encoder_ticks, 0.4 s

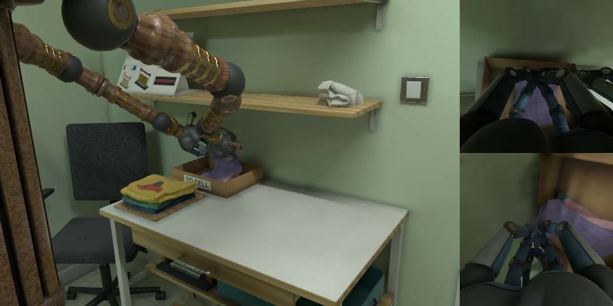R joints -1 71 -113 52 18 -35 -33, 950 155 137, 78 24 -58, -56 69 -46, 3, tips 0 -11 178, 13 2 178, 0 11 178, -10 -1 178. L joints 40 77 -124 70 -14 -9 -93, 951 252 139, 76 -33 -56, 34 -54 77, 2, tips 0 11 177, 11 3 176, -3 -10 176, -12 0 176. Torso joints 452. Base. Camera -364 -878 617, 76 59 -28, 61 -79 -4
2037,2855,767,2643,2254,1652,1675,3,0,-11,178,13,2,178,0,11,178,-10,-1,178,2507,2924,638,2840,1893,1950,986,2,0,11,177,11,3,176,-3,-10,176,-12,0,176,452,0,0,2048

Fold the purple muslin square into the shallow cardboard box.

2034,2864,754,2644,2400,1665,1589,0,0,11,163,-19,0,155,0,-21,154,21,0,155,2462,2985,541,2839,1982,1984,1040,0,0,-8,164,-16,0,156,0,17,155,15,0,157,452,0,0,2048
